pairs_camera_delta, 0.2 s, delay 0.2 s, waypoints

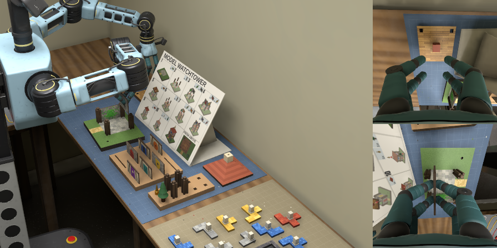R -243 -98 2274, -1 85 53, -89 24 -39, 0, tips 19 -7 129, 19 6 130, -19 6 130, -19 -7 130. L -162 -230 2501, 0 84 54, 52 46 -72, 34, tips 19 25 131, 19 -25 131, -19 -25 131, -19 25 131. Base. Camera 1305, 0 -84 -54

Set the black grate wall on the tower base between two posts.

R: position x=+1 y=-16 z=+44 rotation rx=+0.7 ry=+0.2 rz=-0.2 thumb thumb_x=+0 thumb_y=+28 thumb_z=-19 index index_x=+0 index_y=-40 index_z=-36 middle middle_x=+0 middle_y=-42 middle_z=-37 ring ring_x=+0 ring_y=+40 ring_z=-35 | L: position x=+0 y=+0 z=-1 grip=+1 thumb thumb_x=+0 thumb_y=+0 thumb_z=+0 index index_x=+0 index_y=+0 index_z=+0 middle middle_x=+0 middle_y=+0 middle_z=+0 ring ring_x=+0 ring_y=+0 ring_z=+0 | base forward=+0 left=+0 turn_left=+0.0
